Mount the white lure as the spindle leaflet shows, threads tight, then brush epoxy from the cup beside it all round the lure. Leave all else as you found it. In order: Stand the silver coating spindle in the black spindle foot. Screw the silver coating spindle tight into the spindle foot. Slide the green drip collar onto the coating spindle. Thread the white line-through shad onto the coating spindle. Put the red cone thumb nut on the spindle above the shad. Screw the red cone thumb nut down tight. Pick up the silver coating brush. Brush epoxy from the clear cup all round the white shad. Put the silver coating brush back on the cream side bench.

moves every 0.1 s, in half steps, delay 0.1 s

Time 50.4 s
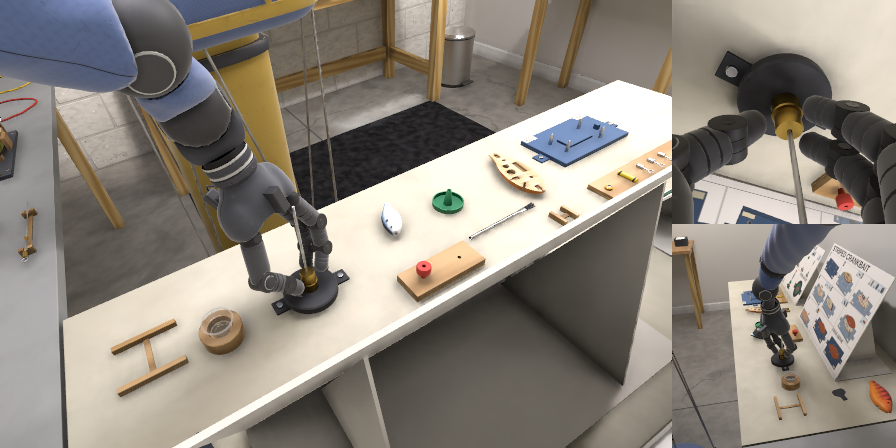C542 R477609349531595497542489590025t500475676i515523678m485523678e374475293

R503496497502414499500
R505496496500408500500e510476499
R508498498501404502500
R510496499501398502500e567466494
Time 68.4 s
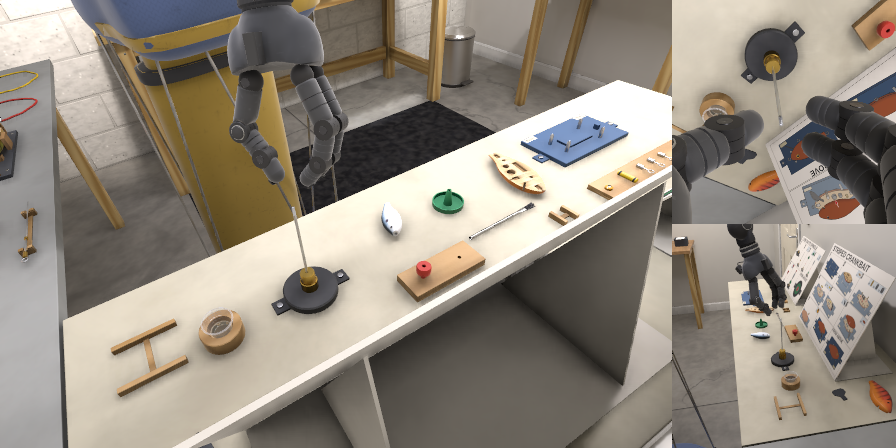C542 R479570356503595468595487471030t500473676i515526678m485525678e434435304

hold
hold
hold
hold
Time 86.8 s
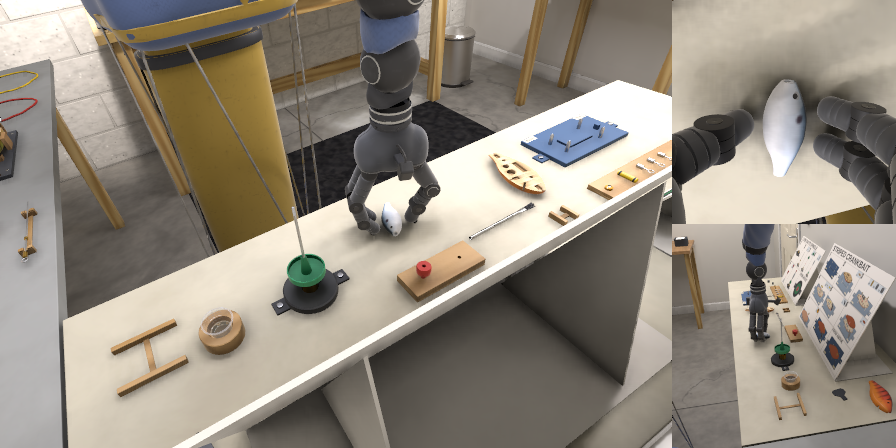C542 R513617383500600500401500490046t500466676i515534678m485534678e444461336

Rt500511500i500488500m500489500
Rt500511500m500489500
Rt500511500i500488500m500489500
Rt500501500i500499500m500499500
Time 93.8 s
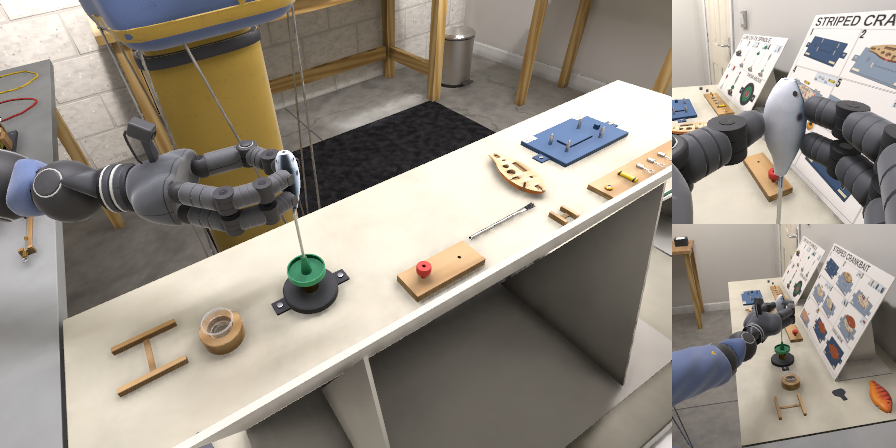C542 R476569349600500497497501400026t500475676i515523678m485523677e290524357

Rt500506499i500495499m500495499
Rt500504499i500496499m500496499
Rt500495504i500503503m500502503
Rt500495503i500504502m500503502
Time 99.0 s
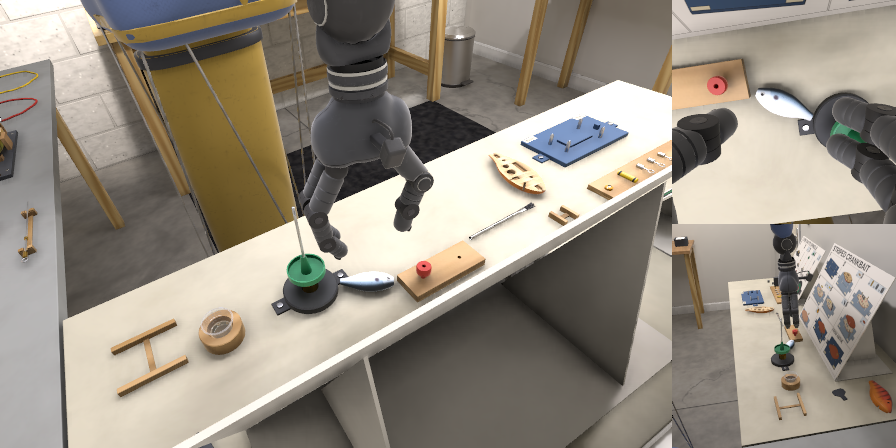C542 R502590347501600494408499462070t500453677i515545678m485545678e418437330

R500530508505404503500e526496511
R503528510503408503500e525506508
R500526508501414504500e509532493
R500522508501432504500e493552481
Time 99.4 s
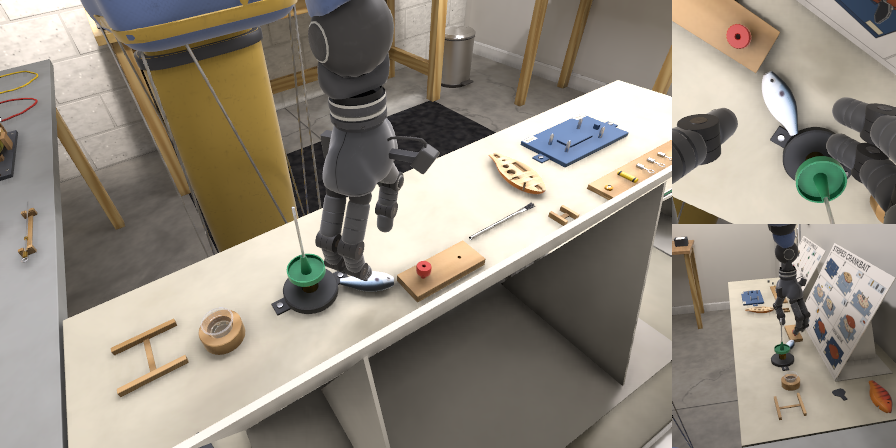C542 R502597348502600498448500414070t500453677i515545678m485545678e423436332

R500516506501452504500e491546484
R499508504501474502500
hold
hold
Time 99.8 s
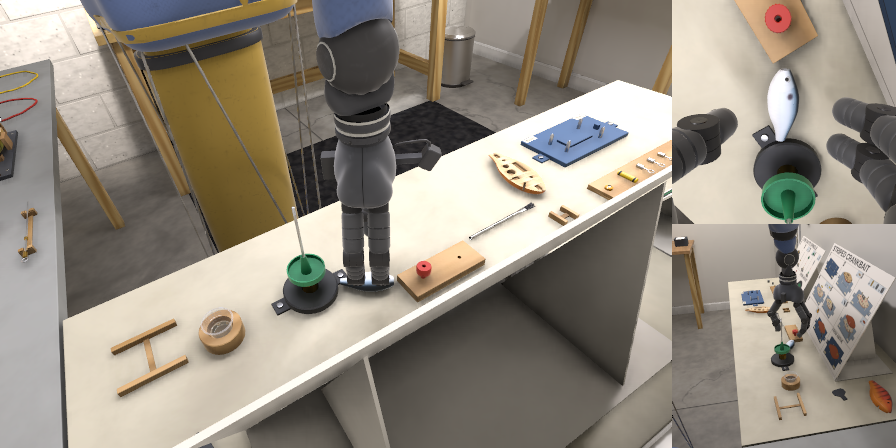C542 R502602349500600500492500400070t500453677i515545678m485545678e422443329

R501516504t500503500i500497500m500497500
R501536502500500500500t500505500i500490500m500495500
R499546502500498500500t500505500i500495500m500495500
R499540504t500505500i500495500m500495500
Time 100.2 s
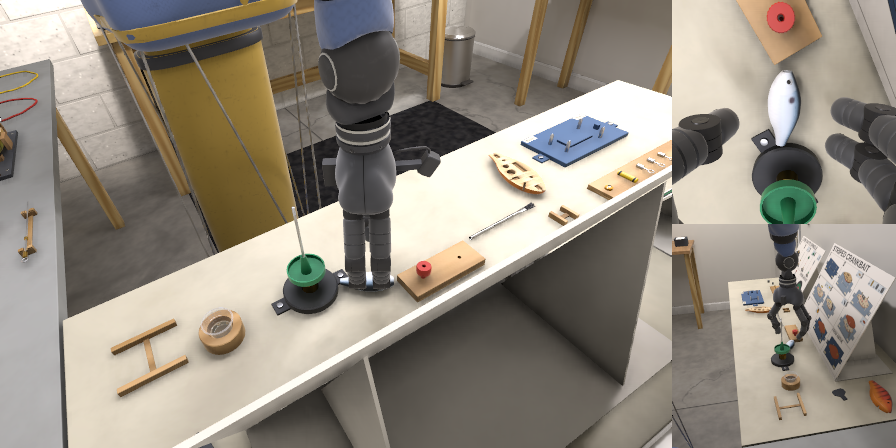C542 R502604350500600500493500400067t500454677i515544678m485544678e423446329

R502534506t500505500i500496500m500495500
R501526504t500501500i500499500m500499500
R501522502t500504499i500496499m500496499
R499520502t500502500i500499500m500497500
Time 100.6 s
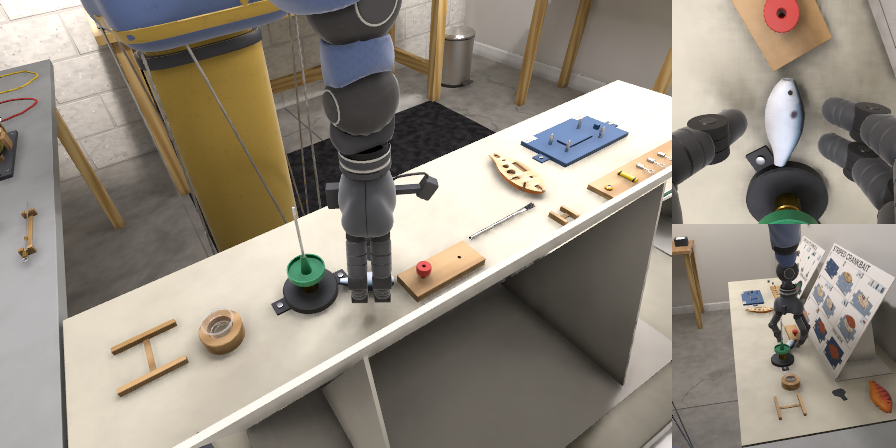C542 R502613350500600500494500400055t500460677i515537678m485538678e425452329

R499514502t500505499i500497499m500496499
Rt500508498i500494499m500494499
Rt500500501i500500501m500500501
Rt500497501i500502501m500502501
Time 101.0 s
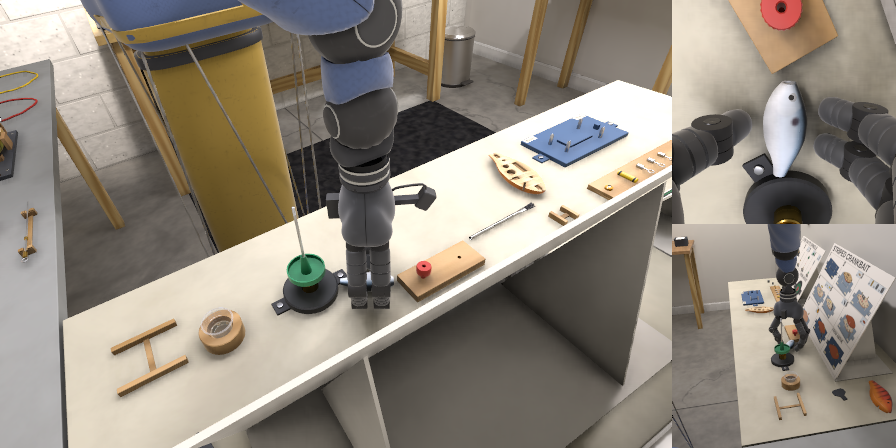C542 R501617350500600500493500400048t500464676i515535677m485535678e425455328

Rt500496501
Rm500501500
hold
R502496499
hold
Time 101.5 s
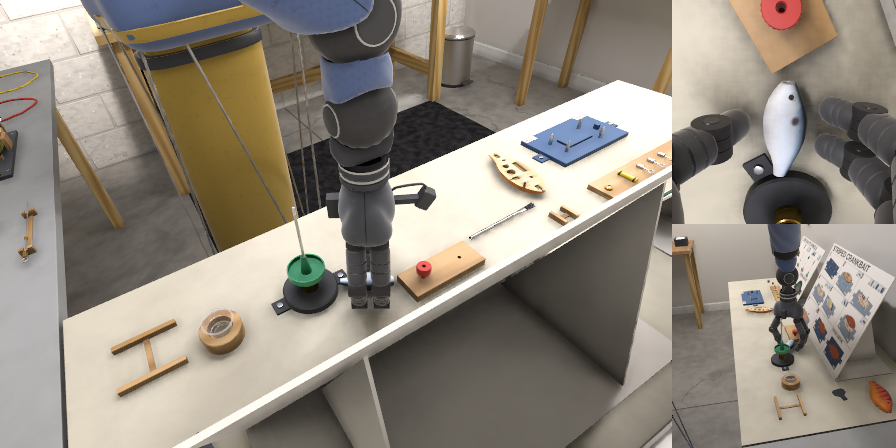C542 R501617350500600500493500400050t500463677i515535678m485535678e425455328

R501498502
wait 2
Rt500508500i500492500m500491500
Rt500512500i500488500m500487500
Rt500512500i500488500m500487500
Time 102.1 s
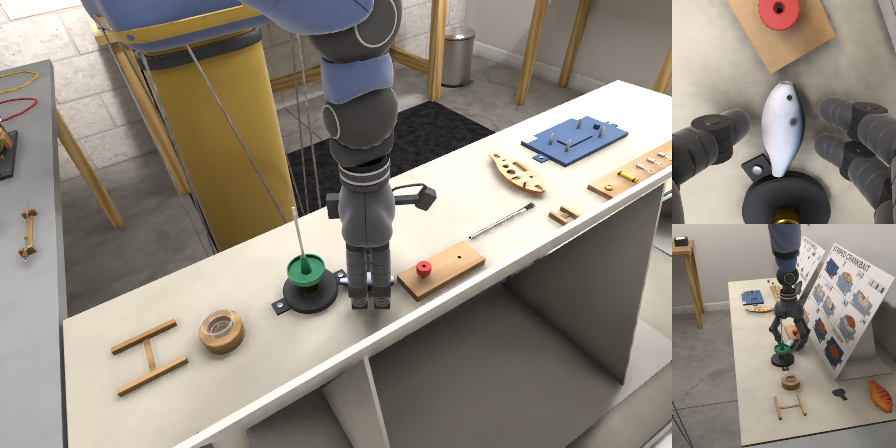C542 R501617350500600500493500400047t500465677i515534678m485534678e425455328

Rt500508500m500493500
Rt500503499i500498499m500497499
Rt500507497i500496498m500494497
Rt500511495i500492497m500491496
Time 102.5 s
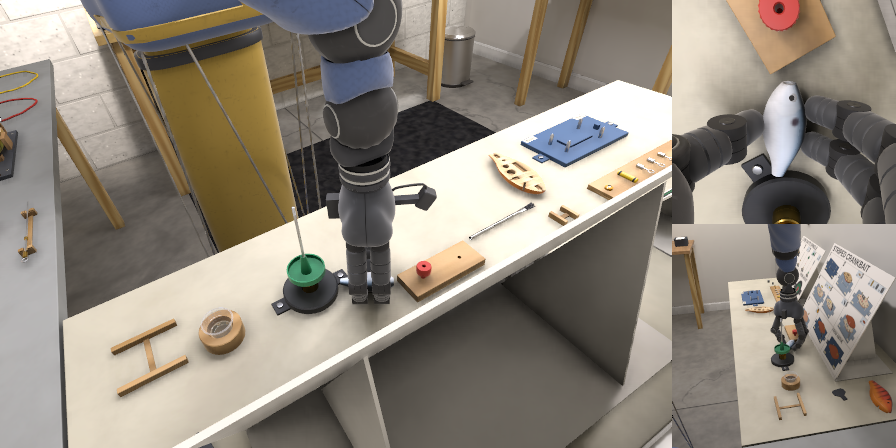C542 R501617350500600500493500400028t500474677i515524678m485524679e425455328

Rt500511496i500493498
R501486502i500492498m500491498
R501468504
R500456500500514500500t500511497
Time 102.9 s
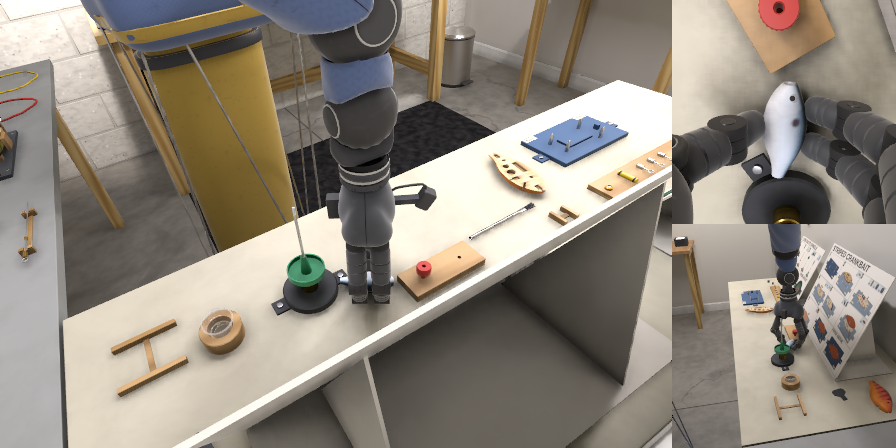C542 R501616349500600500493500400026t500475676i515524677m485524678e425454328

R500456494499538498500m500490497e465504487
R501460487499562496500e448530477
R498468480499580496500e448536477
R499472475497592497500
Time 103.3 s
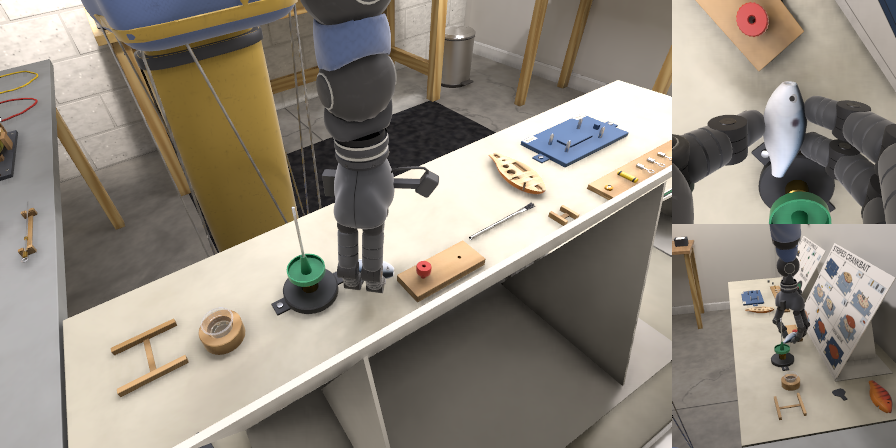C542 R502608348501600499475500403026t500475676i515523678m485523678e418453326

R502472477495596497500
R503472481495596497500
R501472481495596495500
R498472478493596498500e491510496
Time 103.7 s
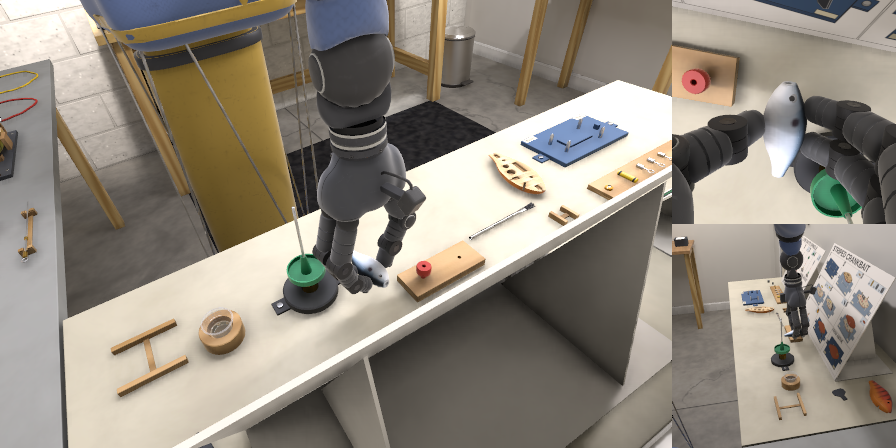C542 R501602343502600496420500440026t500475676i515523678m485523678e410458323

R498472478494596500500e502508499
R500472479494594500500e506508500
R496474480494590502500e511496503
R496474480494590502500e521492507
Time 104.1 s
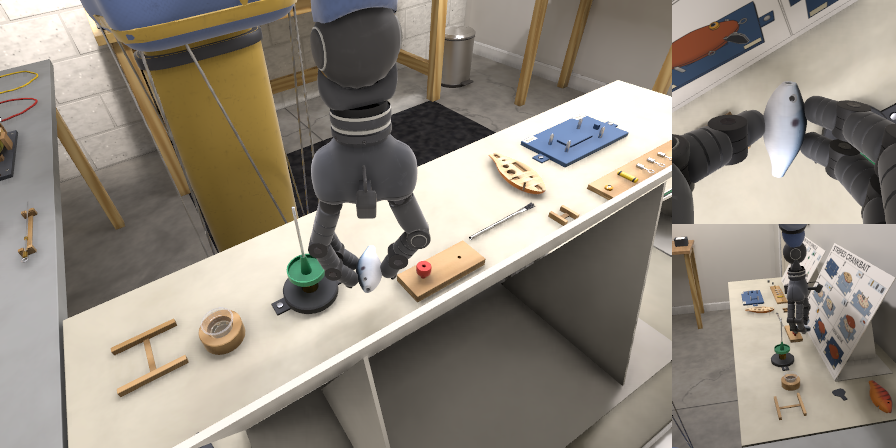C542 R501596337499600491401500515026t500475676i515523678m485523678e409460322

R496472480495592504500e516502504
R496470478495594504500e521490507
R493472477495594505500e529466513
R492470479497596505500e530452517
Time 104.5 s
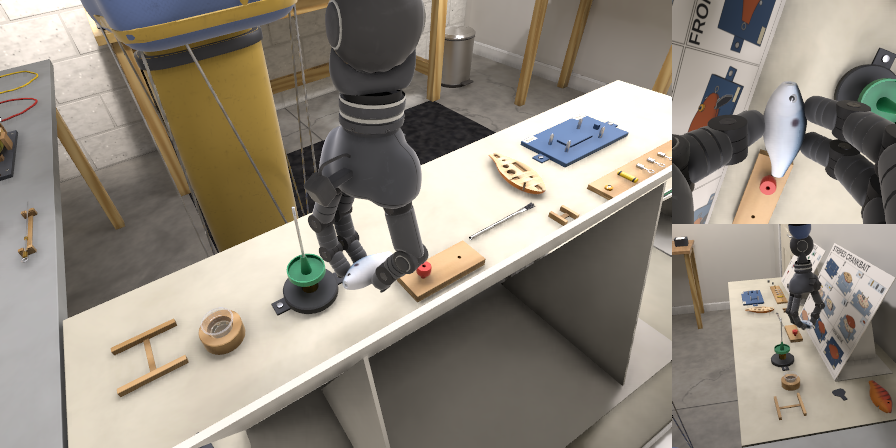C542 R499591332491599492433500574026t500475676i515523678m485523678e412457323

R491470482497596505500e515468510
R486468481497596505500e501490502
R483470484500596506500e494484502
R482470486502596506500e482494497
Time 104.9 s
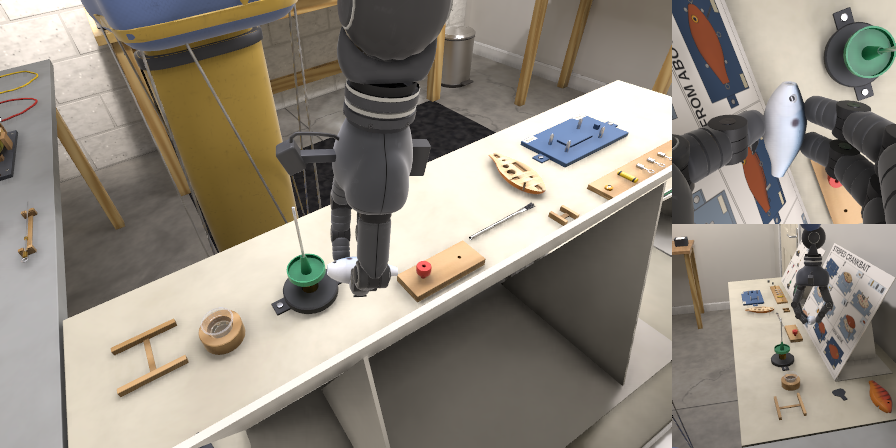C542 R497585327484599499499501600026t500475676i515523678m485523678e414450325

R479468493501596504500e474490495
R475472501503594503500e456496490
R474472505505594503500e437516482
R472476512505596503500e421538477
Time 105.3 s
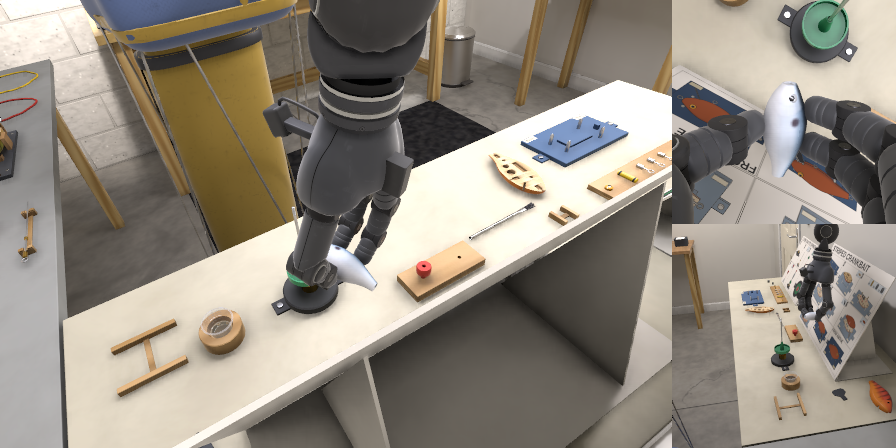C542 R493580325484598511557501582026t500475676i515523678m485523678e407446324

R473478516505596503500e411544477
R476480519507592502500e407544480
R479484522511582501500e413544485
R483484521512574499500e414552489
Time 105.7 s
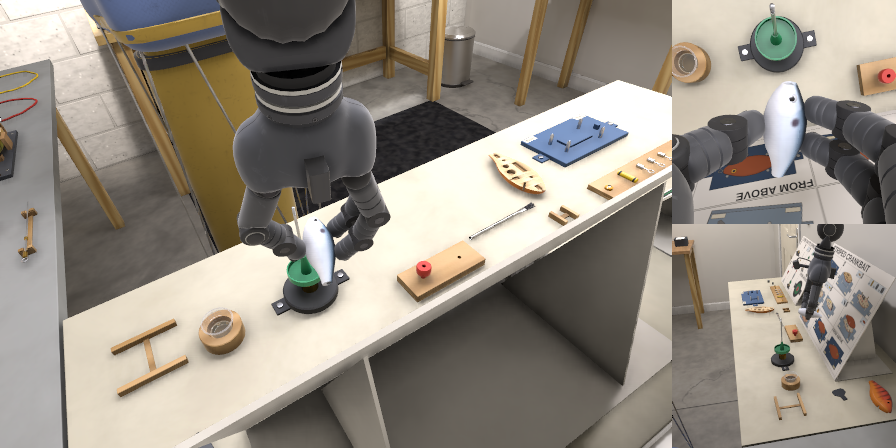C542 R488575327494597522597500525026t500475676i515523678m485523678e388454320

R483486521524570495500e391574489
R480488524540572487500e362596497
R477490523546568481500e346600506
R477490523545564475500e338600523
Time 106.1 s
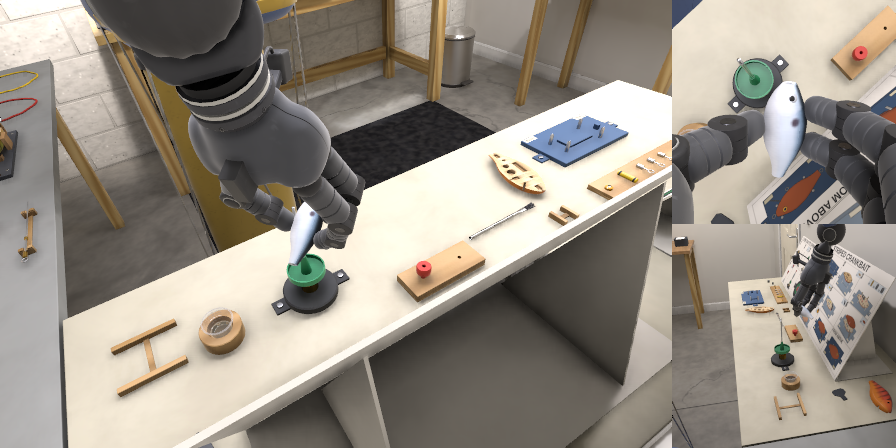C542 R484571333515592537593499464026t500475676i515523678m485523678e365467318

R482488524539558470500
R484490525533554468500
R487496527528552467500
R489492526526552466500
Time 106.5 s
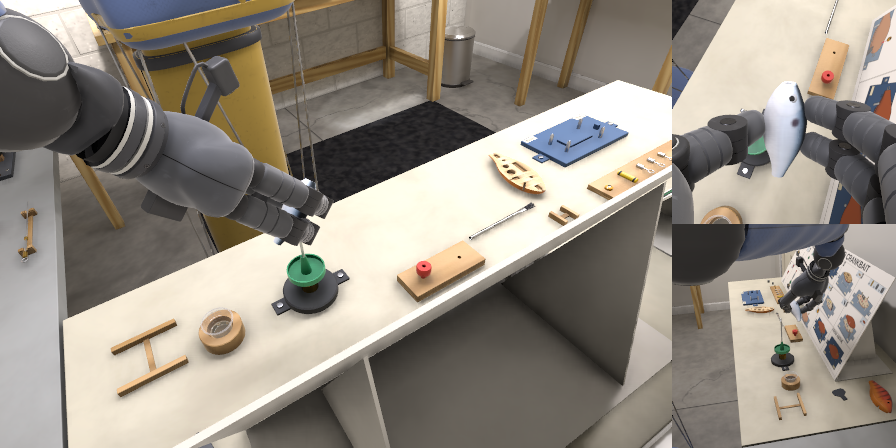C542 R481569338549574547569500428026t500475676i515523678m485523678e333487325

R486494525523546462500
R488494524518540460500e383558572
R490496524515538458500e397550571
R492496523513536459500
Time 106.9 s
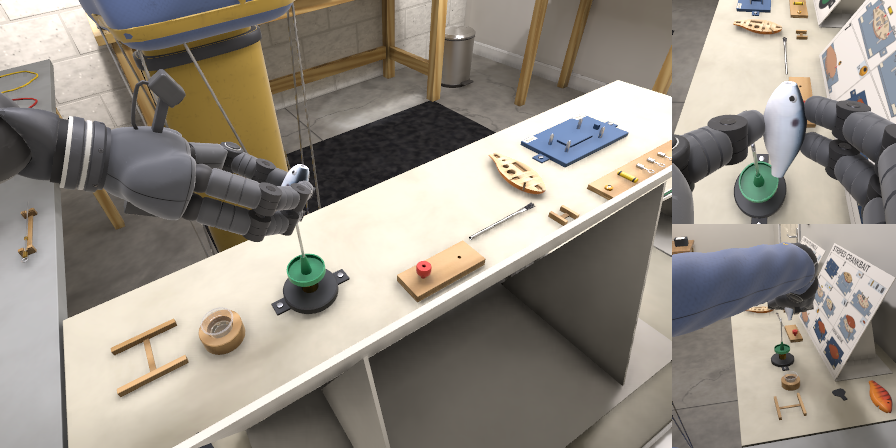C542 R479567341575554537544500410026t500475676i515523678m485523678e306501339

R492496525511536457500
R493496527508536456500
R492498525505534457500
R494498523503532460500
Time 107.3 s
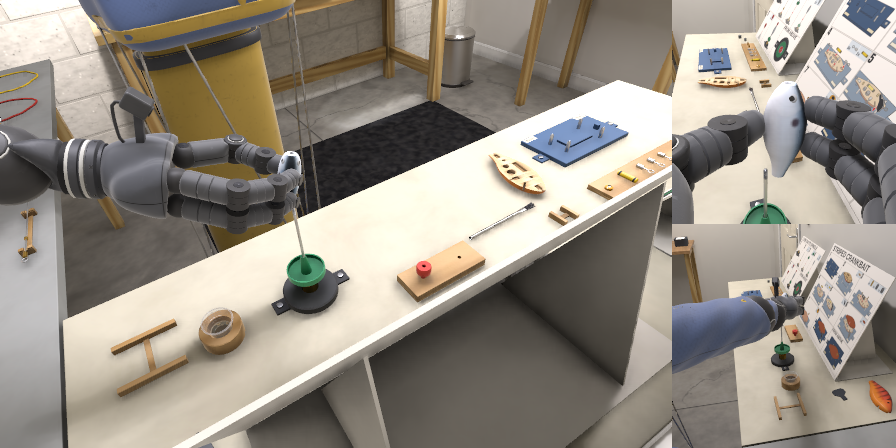C542 R477566346596524516516500401026t500475676i515523678m485523678e292511351

R496498522500528465500
R498500515500518477500
hold
R504500505499504496500
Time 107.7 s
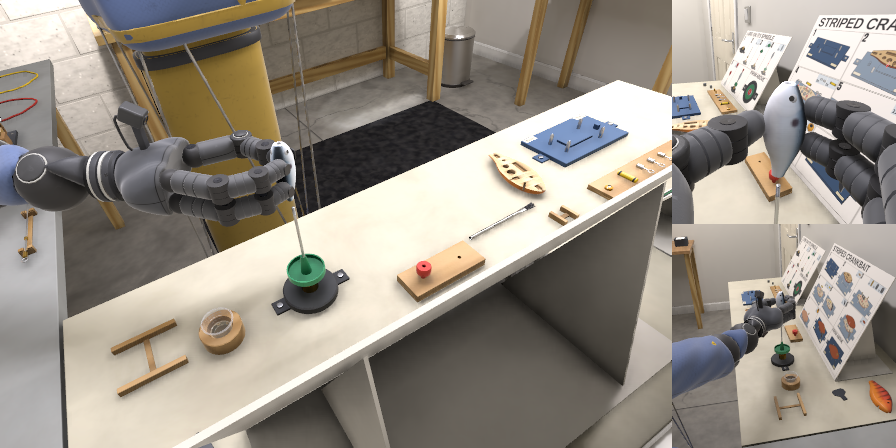C542 R476565349600502498498500400026t500475676i515523678m485523678e288522358

hold
hold
hold
hold
hold
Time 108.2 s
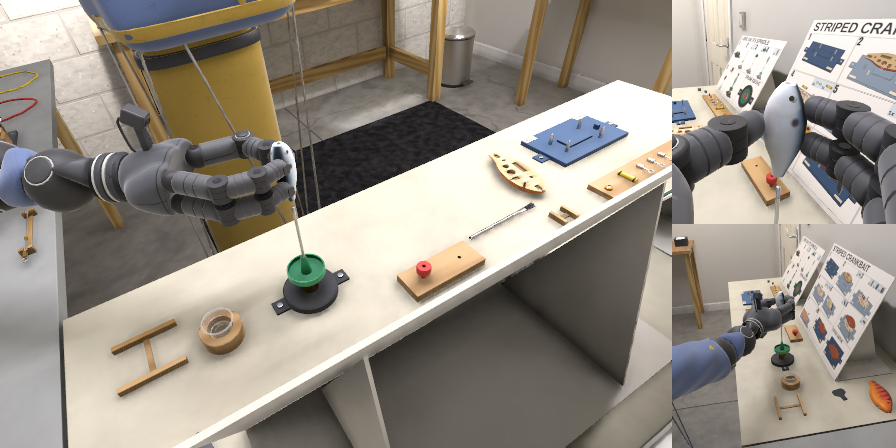C542 R476565349600500496496500400026t500475676i515523678m485523678e289523358

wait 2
R501506504496500501500
R501514504492500502500
R501510504
hold
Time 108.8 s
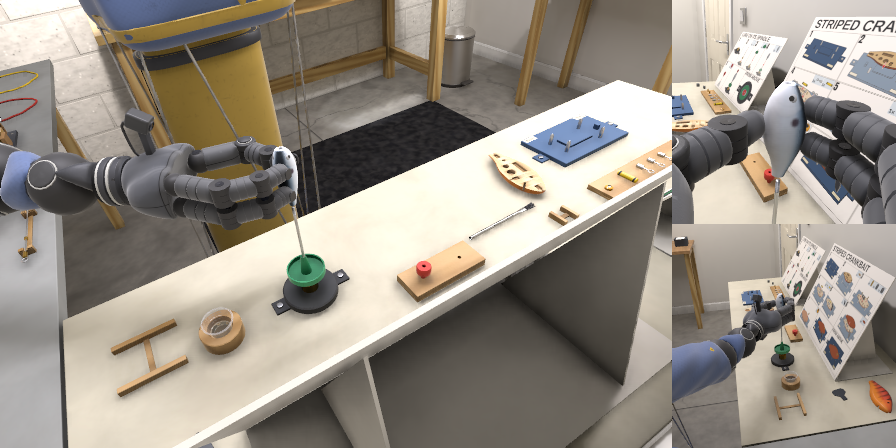C542 R476567349600501496496497400026t500475676i515523678m485523678e289524358

hold
R499498504
hold
R499502502
R499504502
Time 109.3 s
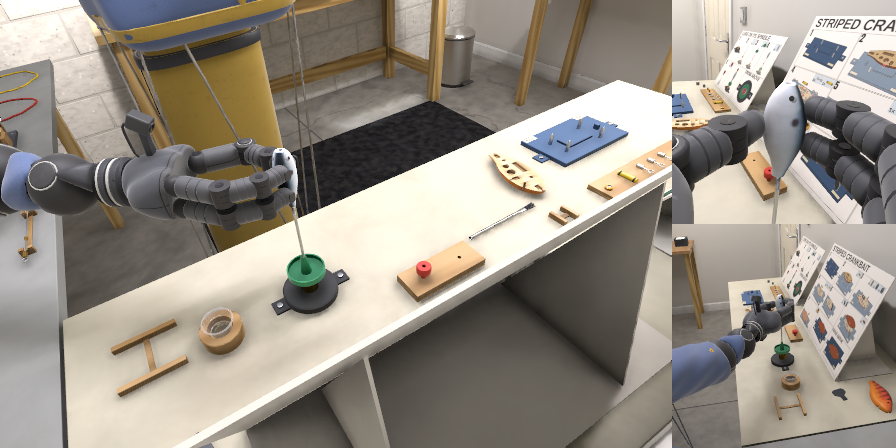C542 R476567349600501496496497400026t500475676i515523678m485523678e289524358

R501504502
R501506504
R501506504
R501506502
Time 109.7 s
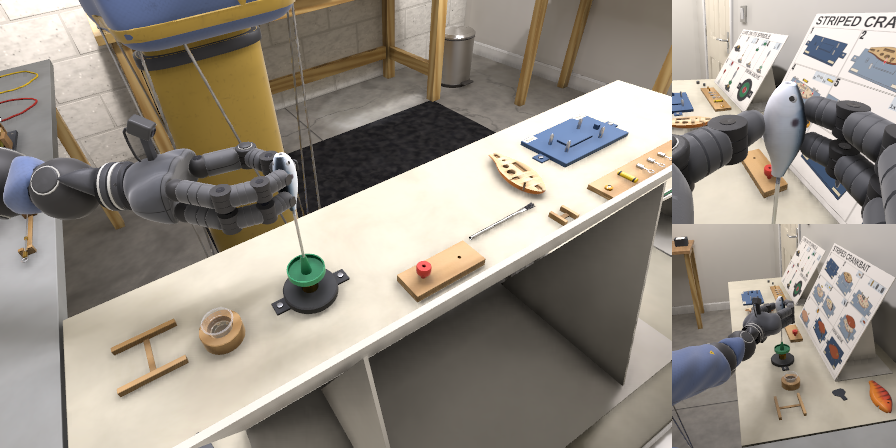C542 R476569349600501496496497400026t500475676i515523678m485523678e289525358

hold
R501500502
hold
hold
R501520504e505502496
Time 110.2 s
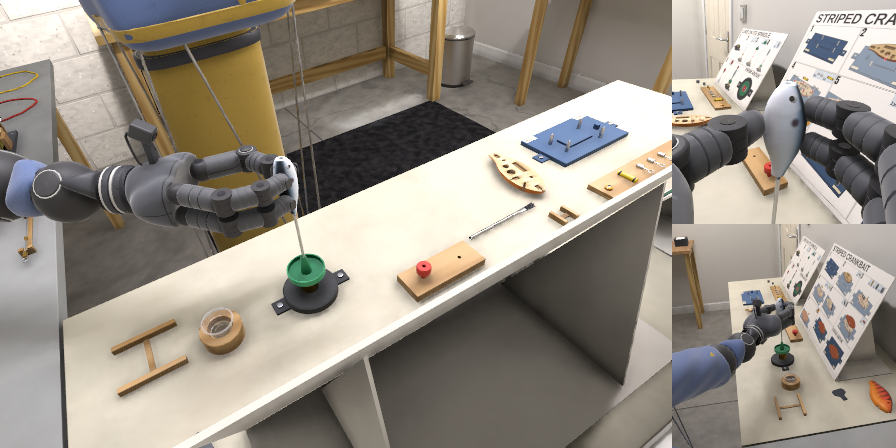C542 R476570349600501496496497400026t500475676i515523678m485523678e289525359

R501542504
R502556501
R503560503
R501556504
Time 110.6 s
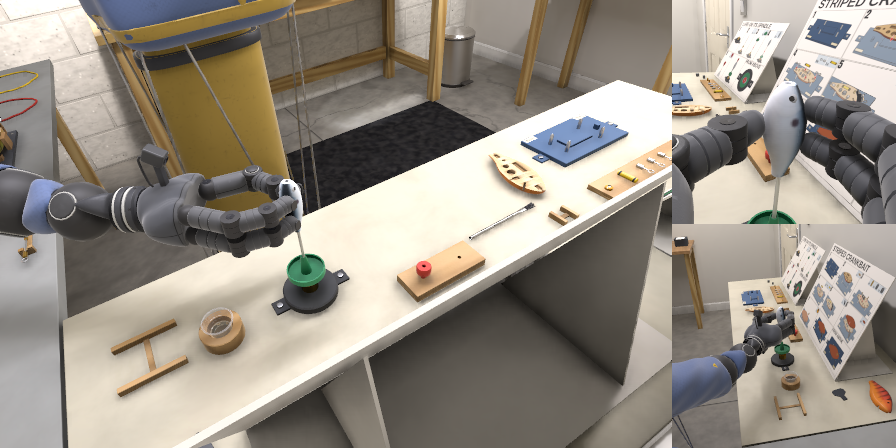C542 R476579349600501496496497400026t500475676i515523678m485523678e291528358

R501550504
R501536504
R501522502
R501508502
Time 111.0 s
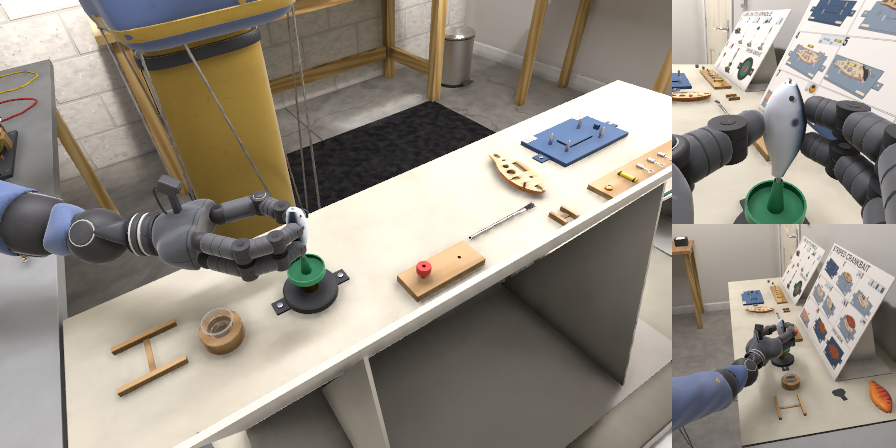C542 R476589349600501496496497400026t500475676i515523678m485523678e294534359

hold
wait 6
R501498502t500506498i500497499m500496499
Rt500499500i500499500m500499500
Rt500498500i500502500m500502500
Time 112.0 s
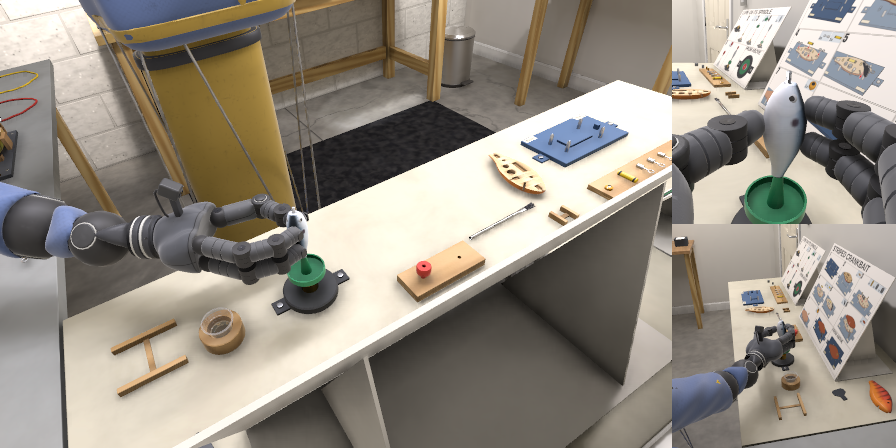C542 R476590349600501496496497400026t500475676i515524678m485523678e294535359

Rt500498500i500503500m500503500
Rt500497500i500504500m500504500
Rt500493500i500508500m500508500
Rt500493500m500508500
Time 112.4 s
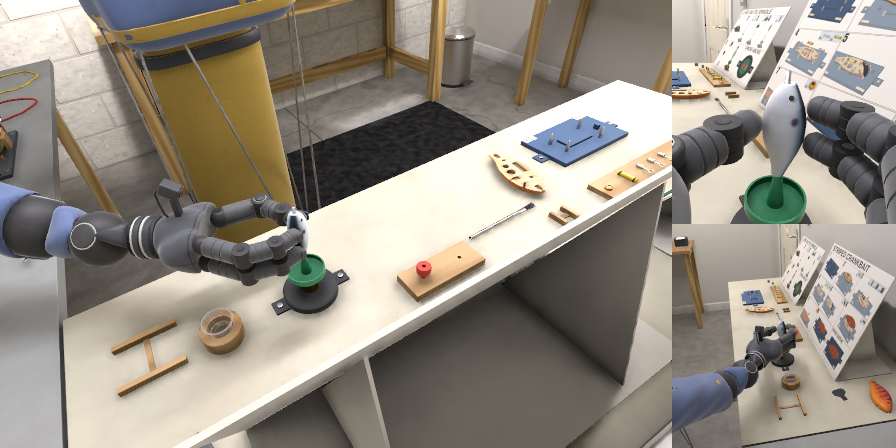C542 R476590349600501496496497400032t500472677i515526678m485526678e294535359

Ri500506500
hold
Rt500499500
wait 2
R488496503
R464492504e473472508
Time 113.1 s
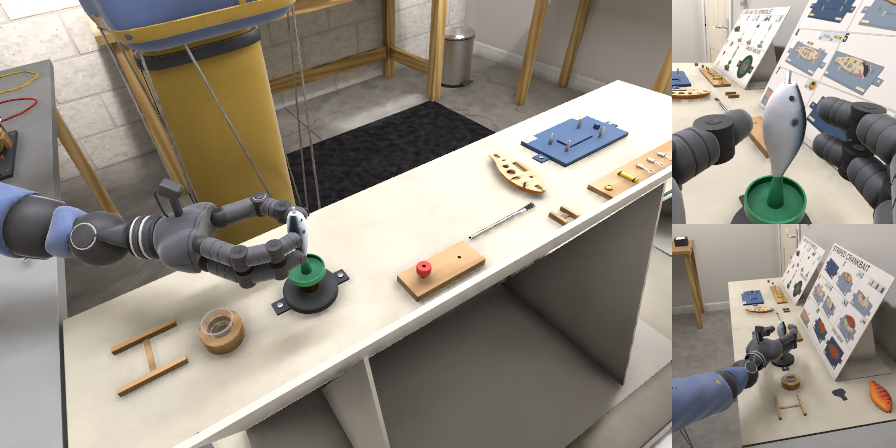C542 R476590349600501496496497400047t500465677i515534678m485534678e294535359

R452484501500492508500e458450508
R463470494500480523500e458424497
R476464490500472535500
R496462487498470538500
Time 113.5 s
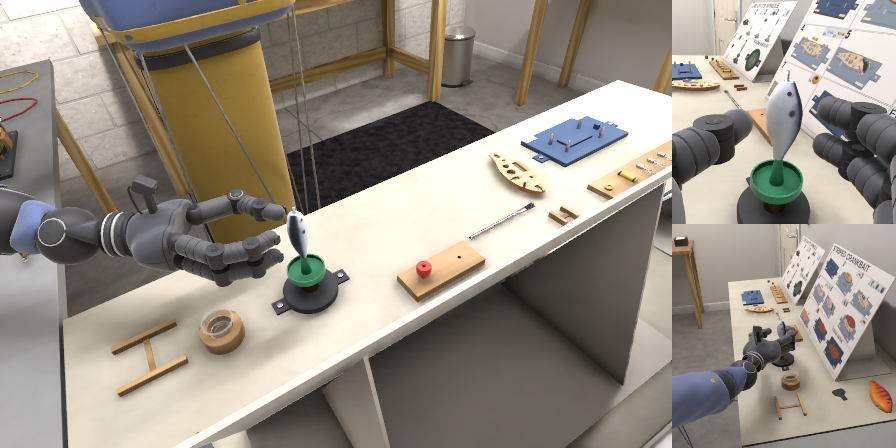C542 R469588349600505500500497400047t500465677i515534678m485534678e287525360

R511464489496470538500
R518464491496470538500
R518464491494468539500
R520464488489464536500
